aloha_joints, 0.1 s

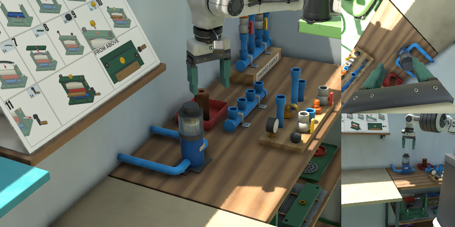R joints 53 82 -86 125 86 -98 104, 781 9 251, 0 0 -100, 53 85 0, 75. Torso joints 461. Base. Camera 85 1080 849, 54 -70 -47, -81 -59 -5
[0.918, 1.428, -1.499, 2.184, 1.494, -1.714, 1.809, 0.80, 0.461, 0.000, 0.000, 0.000]

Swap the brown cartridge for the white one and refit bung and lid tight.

done
